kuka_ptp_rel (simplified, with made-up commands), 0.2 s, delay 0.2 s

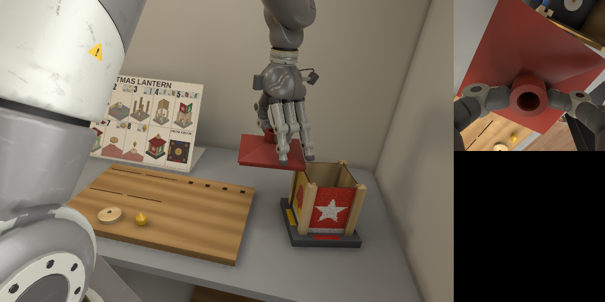R joints -16 31 -5 89 -17 71 106, 635 130 235, -1 0 -100, -43 -90 0, 32, tips 0 -30 158, 30 106 172, 0 26 160, -30 96 176. Torso joints 753. Camera 61 -220 537, 67 58 -46, 67 -74 5

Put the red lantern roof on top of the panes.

PTP_REL {A1 3.21, A2 4.21, A3 0.23, A4 -7.14, A5 -1.30, A6 3.94, A7 -7.80}
GRIP(16.9)
